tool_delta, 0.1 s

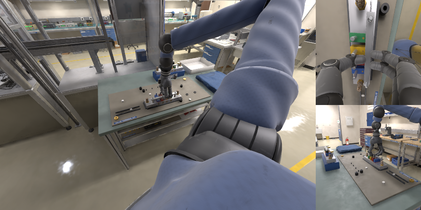R 49 511 619, 0 100 0, 37 0 -93, 9, tips 0 -17 159, 15 14 160, -15 14 158. Base. Head -48 44. Camera 586, 0 70 72, 100 0 0

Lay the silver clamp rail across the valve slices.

R500500502500500500491t500502499i500498499m500499499 B500500500 E500500
